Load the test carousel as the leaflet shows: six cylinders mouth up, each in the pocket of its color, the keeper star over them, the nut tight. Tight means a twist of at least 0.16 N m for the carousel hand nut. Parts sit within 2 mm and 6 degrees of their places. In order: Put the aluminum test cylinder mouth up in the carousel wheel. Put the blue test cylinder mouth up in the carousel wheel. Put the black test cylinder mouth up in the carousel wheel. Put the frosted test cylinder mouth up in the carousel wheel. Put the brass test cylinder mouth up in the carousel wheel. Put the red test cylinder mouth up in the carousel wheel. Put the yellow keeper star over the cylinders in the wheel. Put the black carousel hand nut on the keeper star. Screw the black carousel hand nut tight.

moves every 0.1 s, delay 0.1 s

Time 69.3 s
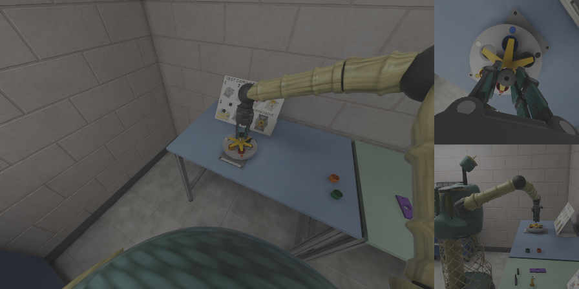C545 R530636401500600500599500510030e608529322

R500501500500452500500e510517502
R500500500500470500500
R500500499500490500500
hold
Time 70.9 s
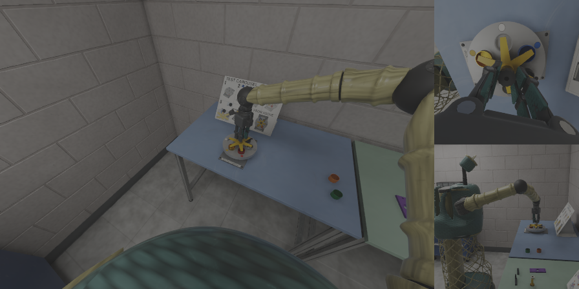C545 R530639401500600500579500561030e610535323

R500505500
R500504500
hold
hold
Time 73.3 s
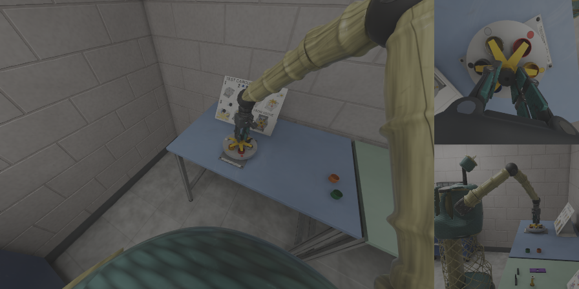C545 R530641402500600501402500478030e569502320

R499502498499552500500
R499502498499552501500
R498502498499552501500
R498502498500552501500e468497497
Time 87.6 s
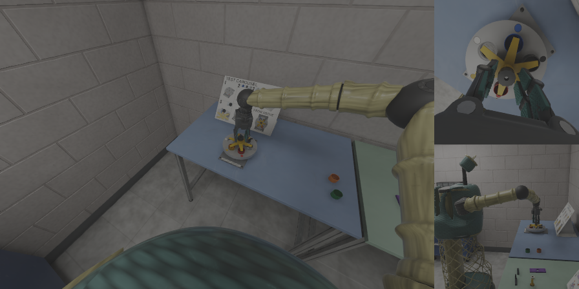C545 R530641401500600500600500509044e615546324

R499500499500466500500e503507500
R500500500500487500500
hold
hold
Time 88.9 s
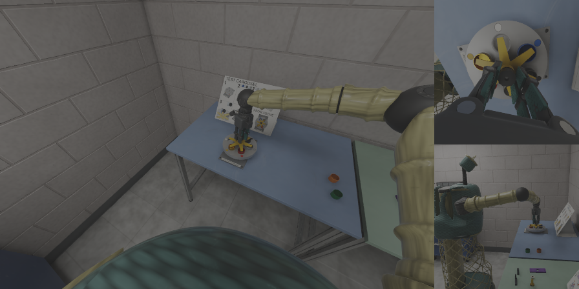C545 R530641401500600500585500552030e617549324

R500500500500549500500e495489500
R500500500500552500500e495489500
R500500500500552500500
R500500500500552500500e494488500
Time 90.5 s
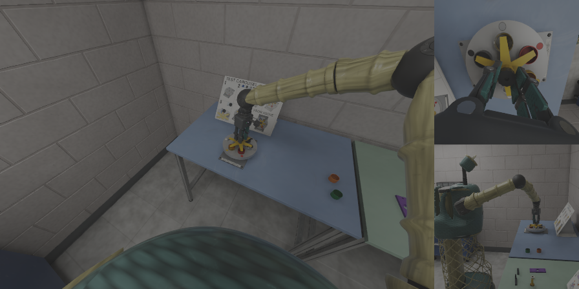C545 R530642401500600500411500454030e600523323

R499500498500551500500
R499500498500552500500e479480498
R499500498500552500500
R499500498500552500500e475480497
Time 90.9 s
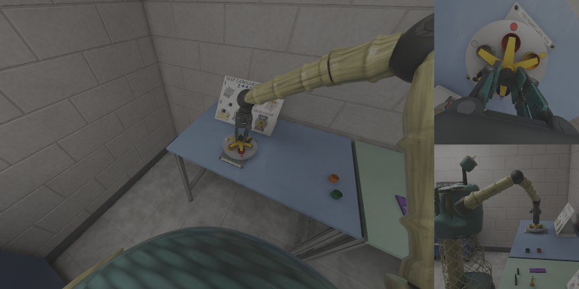C545 R530642401500600500402500521030e593517323

R498500498500552500500
R498500498500551500500
R498500498500552500500e470483497
R498500498500552501500
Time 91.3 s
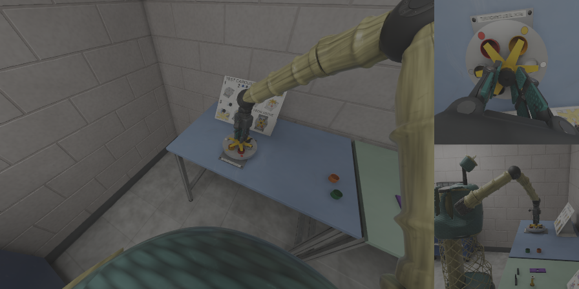C545 R530642401500600500446500584030e581508322

R498500498500552501500
R497500498500551500500e465486497
R497500498500551500500
R497500498500552500500
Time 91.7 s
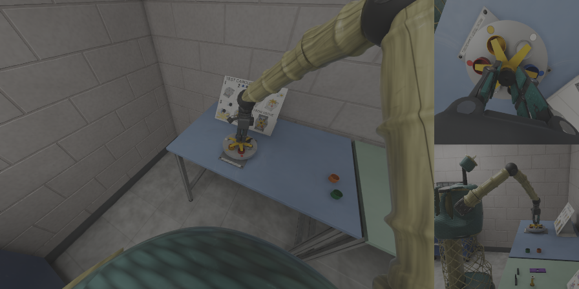C545 R531642401500600500522500598030e567502321

R497500498500552500500e462491496
R497500499500551500500
R497500499500534500500
R497500499500513500500
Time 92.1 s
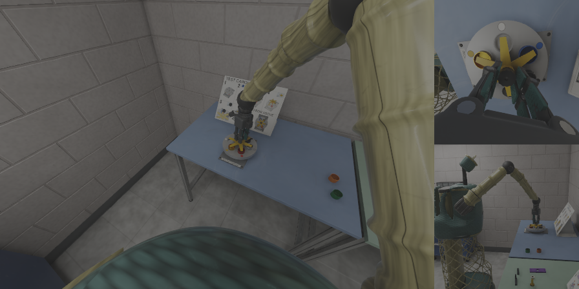C545 R530642401500600500583500556030e551498319

hold
hold
R497500499500499500514
hold
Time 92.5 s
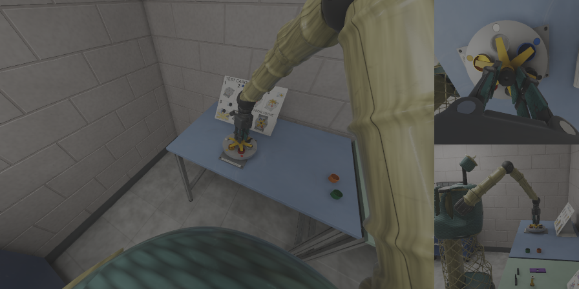C545 R530642401500600500586499552032e548497319

hold
hold
R500500500500492500500
R500500500500472500500e524504503
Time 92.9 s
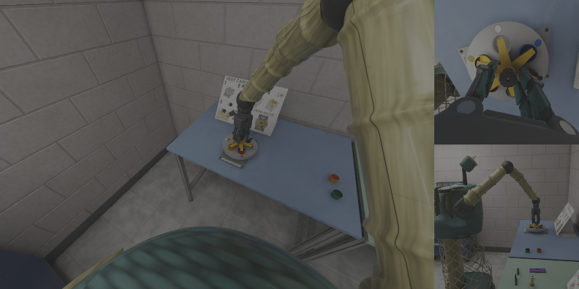C545 R530642401500600500585499553044e548497319

R500500500500455500500
R502500500500448500500
R501500499500448500500e539510504
R499500500500448500500
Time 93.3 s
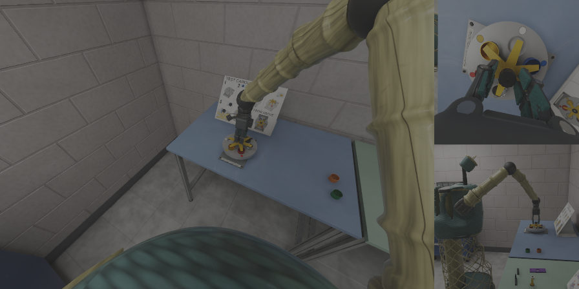C545 R530642401500600501524499597044e564500320

R500500500500448500500e536514504
R500500500500448500500
R500500500500448500500e534517504
R500500500500449500500
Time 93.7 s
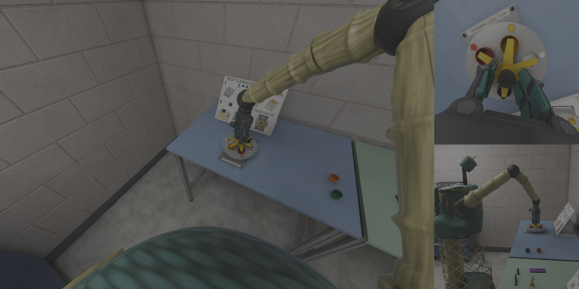C545 R530642401500600500456500590044e576505321

R501500500500449500500e531520503
R500500500500449500500
R500500500500448500500e527521503
R499500500500448500500
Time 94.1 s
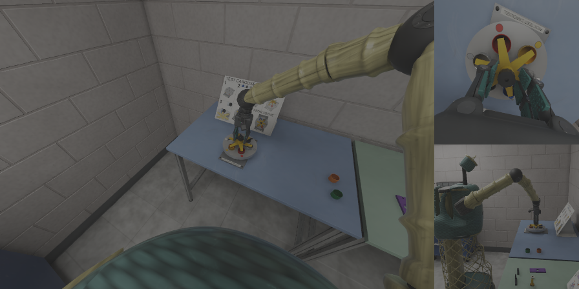C545 R530642401500600500405500532044e589513322

R500500500500449500500e522521502
R500500500500449499500
R500501500500448500500e519520502
R500500500500448500500e520521501
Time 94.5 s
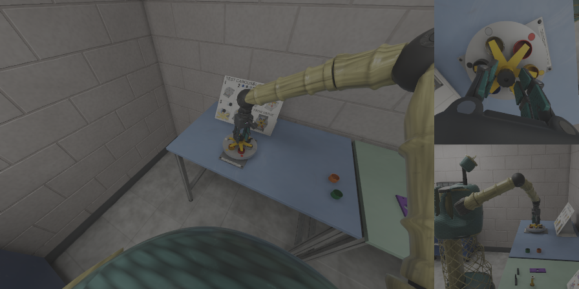C545 R530641401500600500410500456044e598522323

R500501499500448500500
R500500499500448500500e514518501
R499499500500449500500
R500501500500448500500e512518501
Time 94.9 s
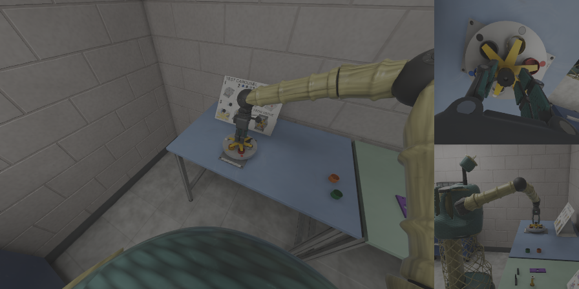C545 R530642401500600500478500402044e607532324

R500500500500448500500
R500500500500449500500e510517501
R499500500500449500500
R500501500500448500500e508515501
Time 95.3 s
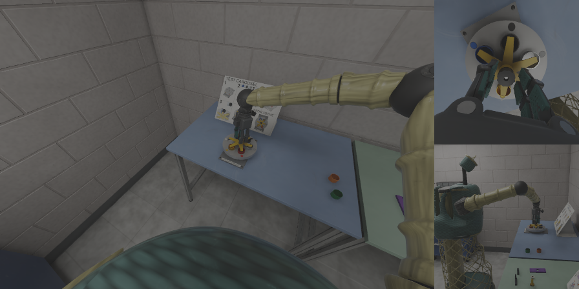C545 R530642401500600500545500411044e611537324

R500500500501448500500e509515500
R500500500500448500500
R500500500500448500500e506512500
R500500500500448500500e507514500
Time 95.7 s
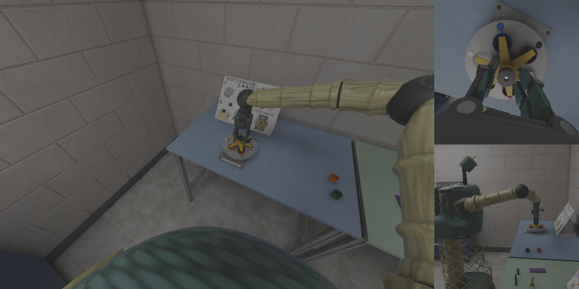C545 R530642401500600500596500471044e614543324

R500500499500448500500
R500500500500448500500e505511500
R499500500500457500500
R499501500500477500500
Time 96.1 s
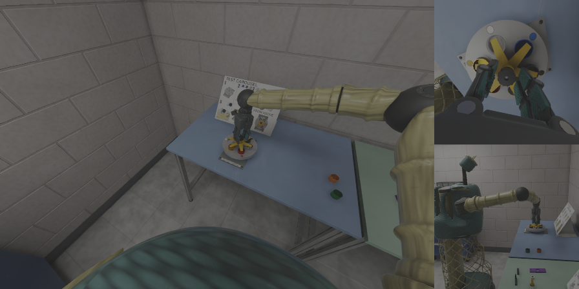C545 R530642401500600500589500546044e617549324

hold
hold
R500499500
hold
R500500500500500500475
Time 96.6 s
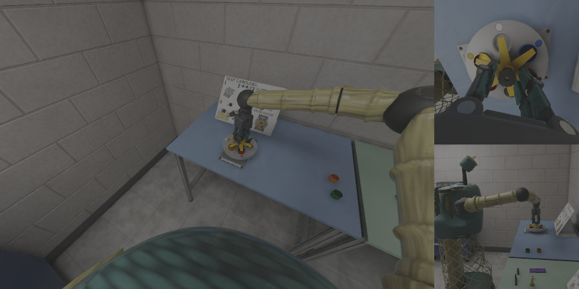C545 R530642401500600500583500556044e617549324

hold
hold
hold
R500500500500501499500
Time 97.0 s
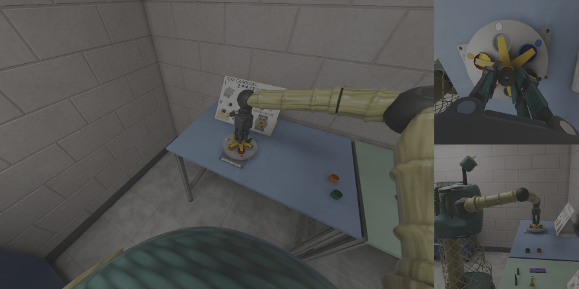C545 R530642401500600500583500556030e617549324

R500500500500518500500e499498500
R499500500500538500500e498496500
R500500500500548500500
R500500500501551500500e495489500
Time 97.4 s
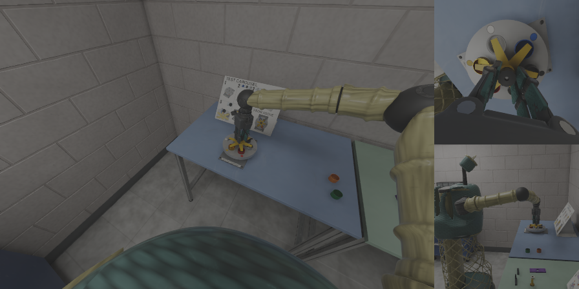C545 R530642401500600500595500531030e616548324

R500500500500551500500
R500499500500551500500e494488500
R500499500500551500500
R500499500500551500500e494486499
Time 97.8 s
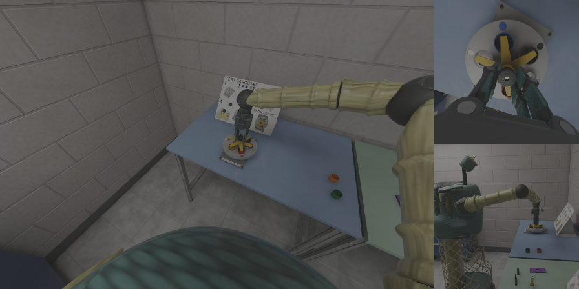C545 R530642401500600500590500456030e614543324

R501499500500551500500e493488500
R501499500500551500500e493488500
R501499499500552500500
R501499499500552500500e490483499
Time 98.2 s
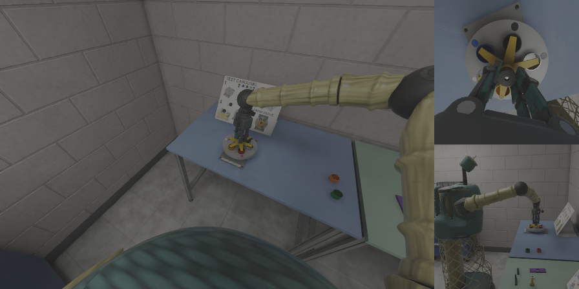C545 R530642401499600500523500403030e610536324

R501499499500553499500e489483499
R501499499500554499500
R500499498500554500500e486481499
R500499498500554500500
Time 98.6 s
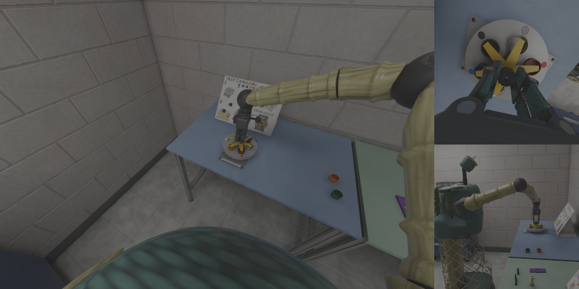C545 R530642401499600500454500411030e606530324

R500499498499554500500e483481499
R500499498499553500500
R500499498499553500500e481481499
R499499497499553500500
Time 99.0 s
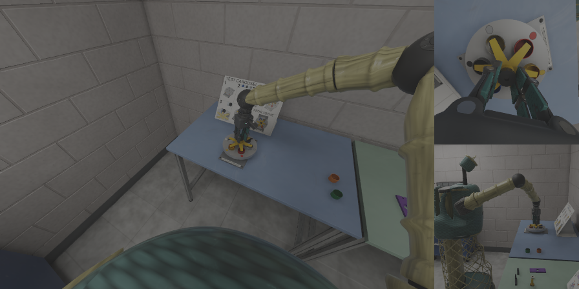C545 R530642401500600501404500473030e599521323

R499499497499554500500e477480498
R499499497499554500500
R498499497499553501500e474481498
R498499497500553501500
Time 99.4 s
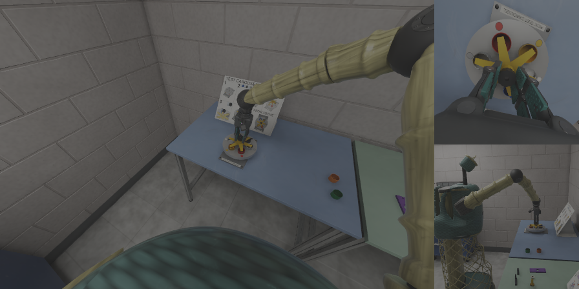C545 R530642401500600500414500552030e588513322

R498499498500554500500e470482497
R497499498500554500500
R497499498500554501500
R497499498500553500500e464485496
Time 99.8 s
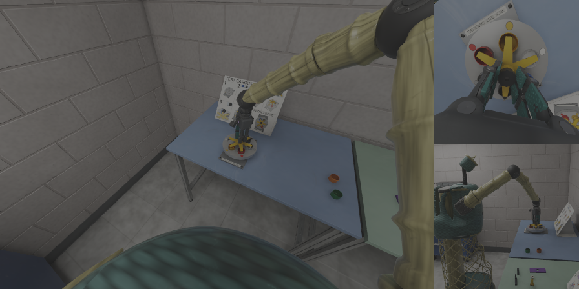C545 R530642401500600500479500598030e575505321

R497499498500553500500
R497499498500553500500
R497499499500549500500e465491497
R497499499500539500500
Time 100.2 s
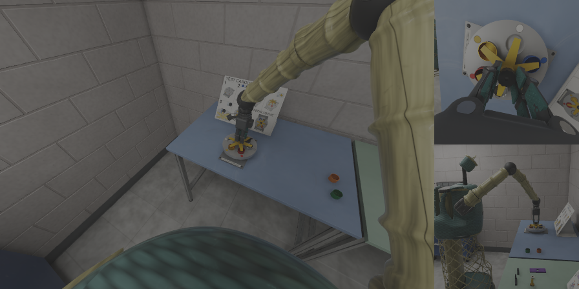C545 R530642401500600500556500583030e559499320

R497499499500527500500
R498499499500514500500
R498499498
hold
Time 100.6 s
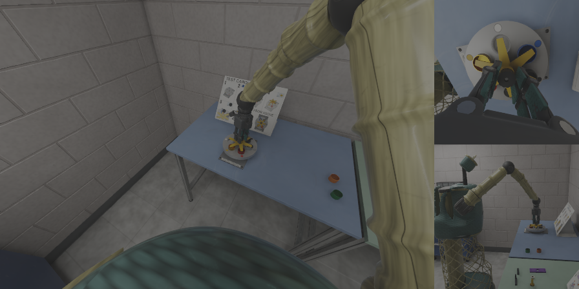C545 R530642401500600500584500554030e552498319

hold
R498499498500502500540
hold
hold
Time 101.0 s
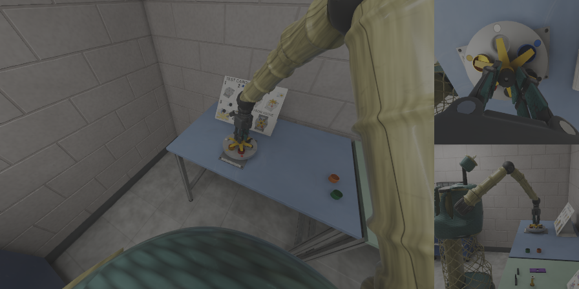C545 R530642401500600500584500553034e551498319

hold
hold
hold
R500496499500499500500
